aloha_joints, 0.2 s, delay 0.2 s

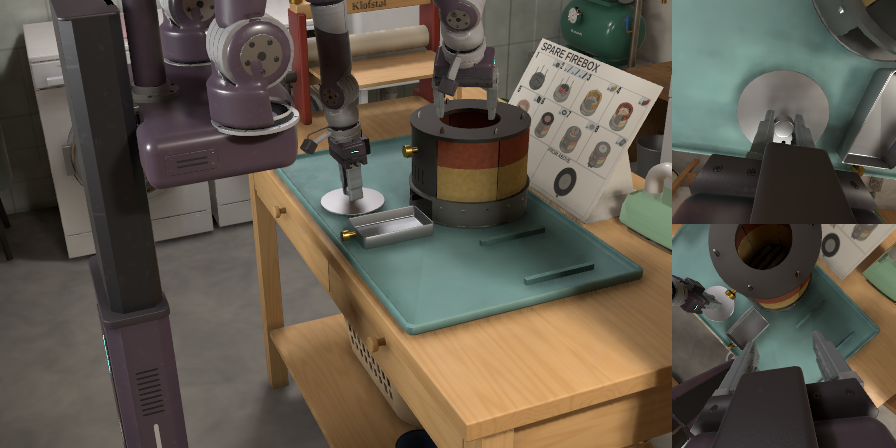R joints -2 2 55 86 48 28 -94, 464 -95 294, 25 36 -90, 82 -57 0, 78. L joints 1 29 80 66 -52 -1 52, 355 191 41, 9 -1 -100, 0 -100 1, 27. Torso joints 915. Base. Camera -237 -1363 792, 30 84 -45, 93 -35 -4
[0.015, 0.512, 1.401, 1.144, -0.912, -0.013, 0.903, 0.29, -0.040, 0.039, 0.965, 1.504, 0.831, 0.492, -1.642, 0.82, 0.915, 0.000, 0.000, 0.000]

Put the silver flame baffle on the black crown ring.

[0.014, 0.478, 1.380, 1.199, -0.910, -0.013, 0.901, 0.00, -0.039, 0.037, 0.966, 1.506, 0.832, 0.492, -1.644, 0.82, 0.915, 0.000, 0.000, 0.000]
